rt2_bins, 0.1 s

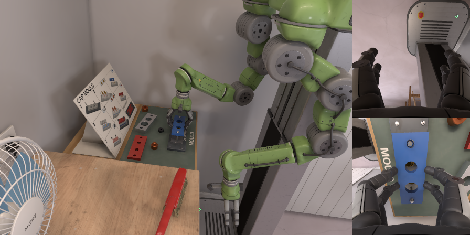R 337 -117 880, 0 0 -100, 100 -4 0, 49, tips 18 -32 146, 18 33 146, -18 33 146, -18 -33 146. L 98 190 695, -17 0 -99, 0 -100 0, 126, tips 18 74 147, 18 -74 147, -18 -74 147, -18 74 147. Base. Camera 368 857 1520, -1 -85 -53, -99 -5 10

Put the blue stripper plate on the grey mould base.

0 128 128 124 128 128 128 185 128 128 128 128 128 128 128 128 128 128 128 128 128 128 128 128 128 128 0 128 128 128 128 128 128 128 128 128 128 128 128 128 128 128
